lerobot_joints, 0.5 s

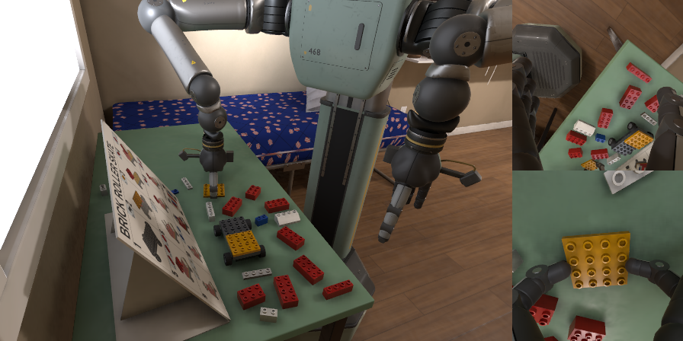R joints 90 39 -124 119 -61 -15 -59, 386 -200 8, -2 -3 -100, -71 -71 3, 54, tips 0 -36 133, 23 101 130, 0 35 132, -23 103 129. L joints 118 64 -123 134 -76 4 -23, 377 298 172, 0 0 -100, 100 -1 0, 126, tips 0 76 145, 23 -74 147, 0 -74 147, -23 -74 147. Torso joints 684. Base. Camera 927 355 530, -70 -51 -50, -62 79 5
{"right_j1.pos": 90.2, "right_j2.pos": 38.7, "right_j3.pos": -124.1, "right_j4.pos": 118.8, "right_j5.pos": -61.1, "right_j6.pos": -15.0, "right_j7.pos": -58.7, "right_grip.pos": 43, "right_thumb_x.pos": 0.0, "right_thumb_y.pos": -36.3, "right_thumb_z.pos": 132.7, "right_index_x.pos": 23.0, "right_index_y.pos": 101.5, "right_index_z.pos": 130.3, "right_middle_x.pos": 0.0, "right_middle_y.pos": 35.1, "right_middle_z.pos": 132.4, "right_ring_x.pos": -23.0, "right_ring_y.pos": 102.8, "right_ring_z.pos": 128.9, "left_j1.pos": 118.2, "left_j2.pos": 63.5, "left_j3.pos": -123.2, "left_j4.pos": 134.3, "left_j5.pos": -76.0, "left_j6.pos": 3.7, "left_j7.pos": -22.7, "left_grip.pos": 100, "left_thumb_x.pos": 0.0, "left_thumb_y.pos": 75.7, "left_thumb_z.pos": 144.9, "left_index_x.pos": 23.0, "left_index_y.pos": -74.1, "left_index_z.pos": 146.5, "left_middle_x.pos": 0.0, "left_middle_y.pos": -74.1, "left_middle_z.pos": 146.5, "left_ring_x.pos": -23.0, "left_ring_y.pos": -74.1, "left_ring_z.pos": 146.5, "t1.pos": 684.2, "forward.pos": 0.0, "left.pos": 0.0, "turn_left.pos": 0.0}

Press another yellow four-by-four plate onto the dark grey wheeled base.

{"right_j1.pos": 89.6, "right_j2.pos": 38.6, "right_j3.pos": -124.3, "right_j4.pos": 118.4, "right_j5.pos": -60.5, "right_j6.pos": -15.7, "right_j7.pos": -59.1, "right_grip.pos": 29, "right_thumb_x.pos": 0.0, "right_thumb_y.pos": -36.8, "right_thumb_z.pos": 132.9, "right_index_x.pos": 23.0, "right_index_y.pos": 102.5, "right_index_z.pos": 129.5, "right_middle_x.pos": 0.0, "right_middle_y.pos": 28.4, "right_middle_z.pos": 130.2, "right_ring_x.pos": -23.0, "right_ring_y.pos": 102.8, "right_ring_z.pos": 128.8, "left_j1.pos": 118.2, "left_j2.pos": 63.4, "left_j3.pos": -123.2, "left_j4.pos": 134.1, "left_j5.pos": -76.0, "left_j6.pos": 3.9, "left_j7.pos": -22.8, "left_grip.pos": 100, "left_thumb_x.pos": 0.0, "left_thumb_y.pos": 75.8, "left_thumb_z.pos": 144.9, "left_index_x.pos": 23.0, "left_index_y.pos": -74.1, "left_index_z.pos": 146.5, "left_middle_x.pos": 0.0, "left_middle_y.pos": -74.1, "left_middle_z.pos": 146.5, "left_ring_x.pos": -23.0, "left_ring_y.pos": -74.1, "left_ring_z.pos": 146.5, "t1.pos": 683.3, "forward.pos": 0.0, "left.pos": 0.1, "turn_left.pos": 0.0}
